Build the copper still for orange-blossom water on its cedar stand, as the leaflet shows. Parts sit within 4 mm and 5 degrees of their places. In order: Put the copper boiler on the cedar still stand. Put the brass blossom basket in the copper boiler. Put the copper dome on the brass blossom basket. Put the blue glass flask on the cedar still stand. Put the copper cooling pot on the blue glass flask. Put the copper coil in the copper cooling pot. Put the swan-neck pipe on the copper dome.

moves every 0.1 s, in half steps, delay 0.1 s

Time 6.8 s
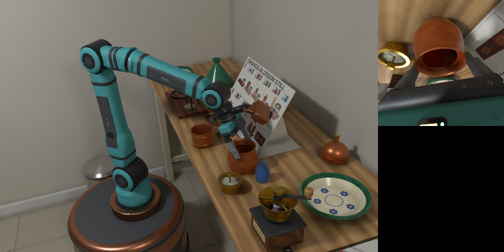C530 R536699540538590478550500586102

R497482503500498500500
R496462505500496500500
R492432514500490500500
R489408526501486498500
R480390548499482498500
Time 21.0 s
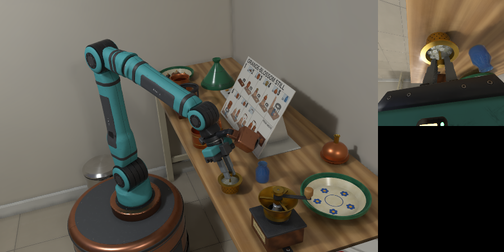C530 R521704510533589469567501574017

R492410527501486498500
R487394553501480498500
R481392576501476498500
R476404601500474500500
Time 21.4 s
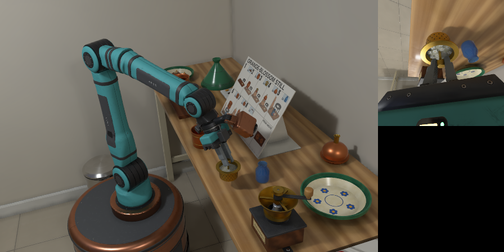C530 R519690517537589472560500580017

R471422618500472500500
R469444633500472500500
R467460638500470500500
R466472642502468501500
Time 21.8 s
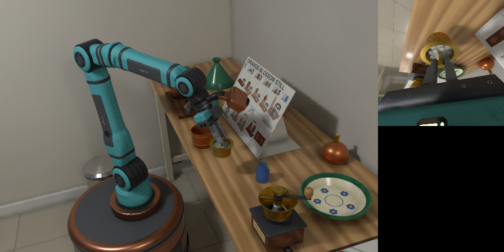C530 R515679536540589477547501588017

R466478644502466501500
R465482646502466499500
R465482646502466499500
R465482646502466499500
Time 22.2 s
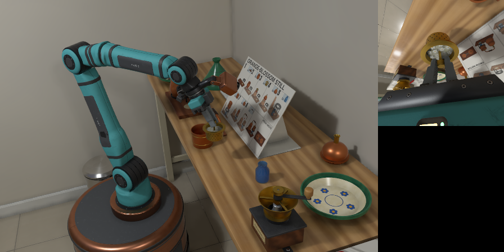C530 R510676559544589485531501595017

R465484646502464501500
R465484646502462501500
R465484646502462501500
R465482646502462499500
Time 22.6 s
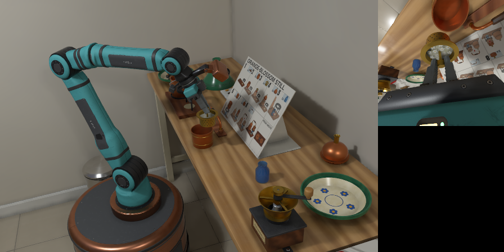C530 R504674582546589494511501599017

R465482646502462499500
R466482644502462499500
R464484644502462501500
R464484644502462501500
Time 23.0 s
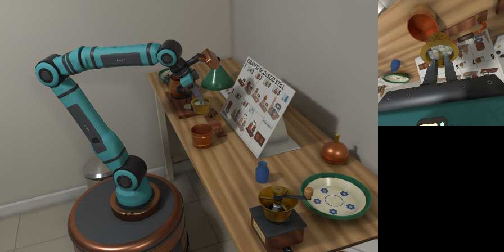C530 R499671604546589503491501600017

R465484646502462501500
R465482646504462501500
R465482646504462501500
R466484644504462501500
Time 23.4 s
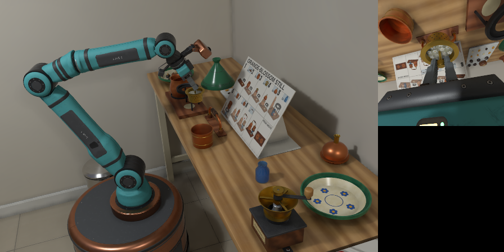C530 R494669624544589512473501596017

R464484642502464501500
R465484640502464501500
R465484640502466501500
R464484642502466501500
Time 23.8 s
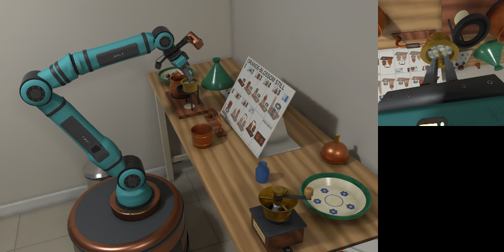C530 R487666649541589521453501588017

R464484644502466501500
R465484646502468501500
R464484648504468501500
R462488647504470501500
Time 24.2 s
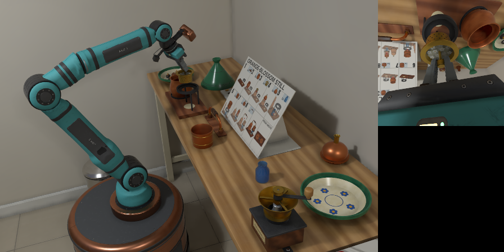C530 R482663671537589528438501579017

R462492647502470501500
R464504642502472501500
R466518636502474501500
R470534612502478501500
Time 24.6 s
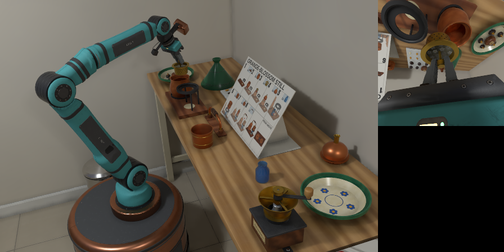C530 R476663693532589534427500568017

R477548587502482501500
R484548556502488501500
R491544531502490501500
R494528513
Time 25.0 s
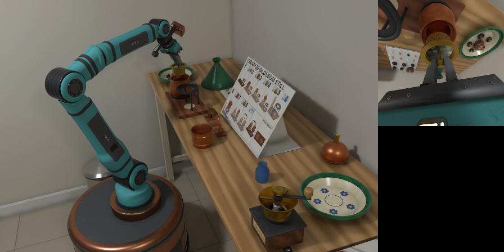C530 R473671704529589537422500562017

R496516505
hold
hold
hold
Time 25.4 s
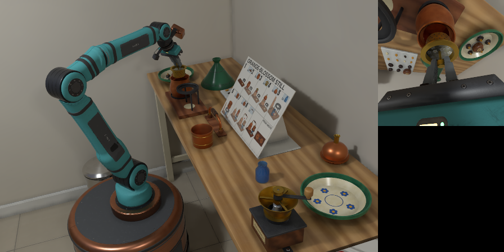C530 R473673705528588537421499561017

hold
hold
hold
R499498498
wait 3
R499508498498500499500
R501518498
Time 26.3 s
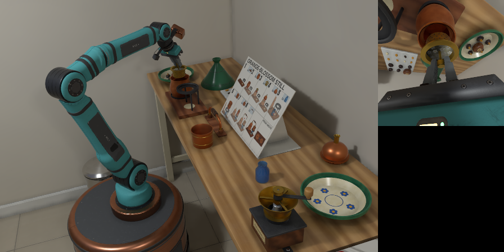C530 R473673705528588537421499561017

R501532498
R501542498
R498548499
R498550499
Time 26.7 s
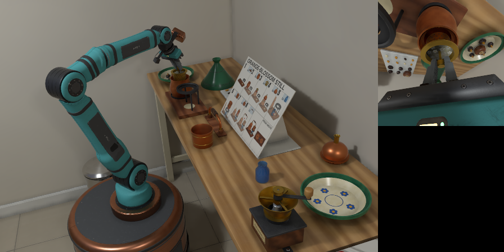C530 R474679704528589537421500561017

R498546499
R498540499
R498534499
R498526499
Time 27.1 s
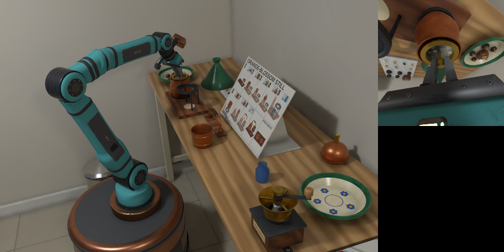C530 R474687704528589537421500561017

R498520499
R498516499
hold
hold
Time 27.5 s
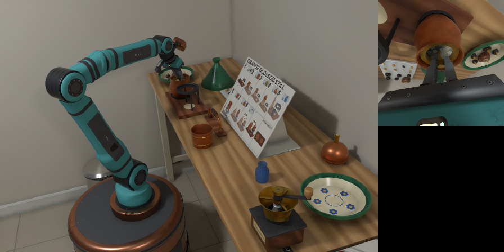C530 R474690704528589537421500561017

hold
R498500499500500500519
hold
R498498499
hold
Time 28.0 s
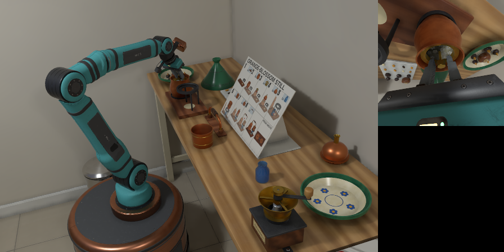C530 R474690704528589537421500561036

hold
hold
R493484494
R487470488
R482456482
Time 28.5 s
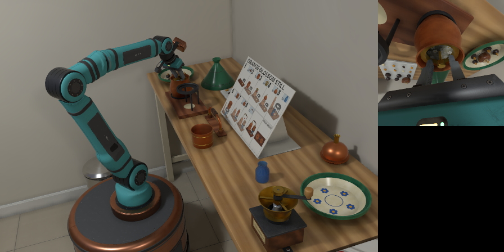C530 R474690704528589537421500561036

R482450476
R489454466501502498500
R501458452501504498518
R518460428501506498500
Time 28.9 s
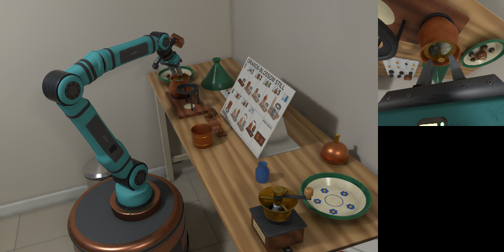C530 R471682700528589537421500561037

R535460406501506498500
R546460388501508496500
R551462379501508496500
R553464378502510494500
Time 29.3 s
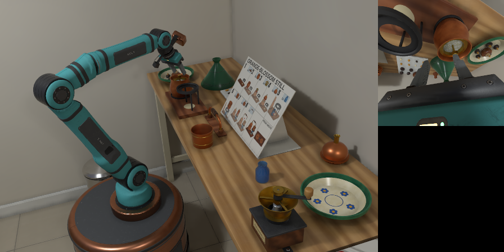C530 R477676686531588537423500564054

R555466378501510496500
R557468379502510494500
R557468381501510496500
R558468381502512494500
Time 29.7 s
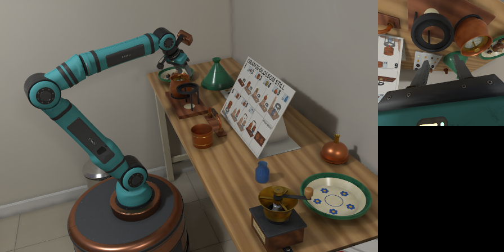C530 R486671667534587537426501567054

R562468383499512496500
R567470382499512496500
R574470379499512496500
R580468379502512494500
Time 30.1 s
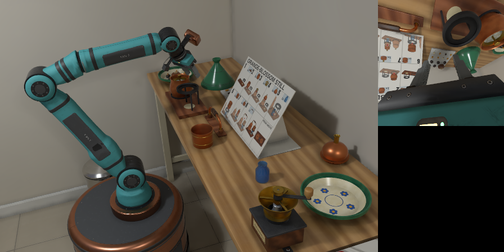C530 R495666648538585535430501572054

R584468378502514494500
R588470381502514494500
R593470383502514494500
R597470384502514494500
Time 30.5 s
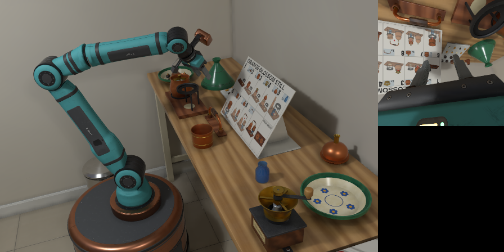C530 R508661630543584534435502576054

R601470387502514494500
R602472390502514494500
R605472393502514494500
R607474395502514494500
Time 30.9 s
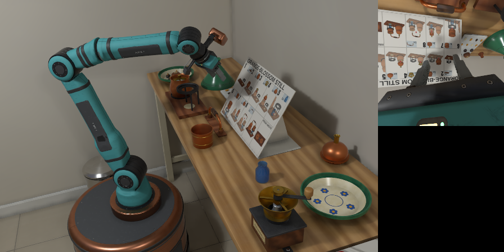C530 R524656613547582532441502581054

R608472398502514494500
R609472400502514494500
R611472402502514494500
R612474405502514494500
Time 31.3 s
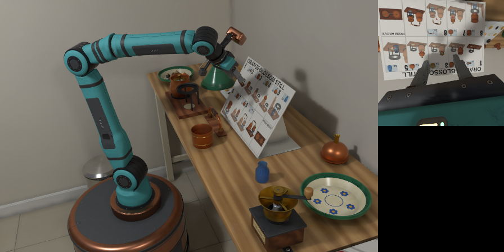C530 R542652597552580530447503585054

R613474407502514494500
R613474409502514494500
R614474412502514492500
R614474412502514492500
